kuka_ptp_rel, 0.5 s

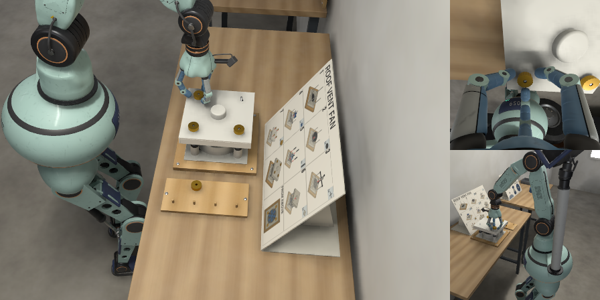R joints 22 6 129 4 38 108, 317 -129 133, 0 0 -100, -69 -73 0, 39, tips 0 -27 146, 24 13 146, -23 14 147. Torso joints 290. Base. Camera 160 -1111 1071, 15 62 -77, 98 -22 1

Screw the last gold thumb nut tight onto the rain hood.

PTP_REL {A1 5.46, A2 -4.89, A3 0.92, A4 -0.60, A5 -0.48, A6 -10.06}
GRIP(38.3)
SET_middle({middle_x -0.1, middle_y -1.0, middle_z 0.1})
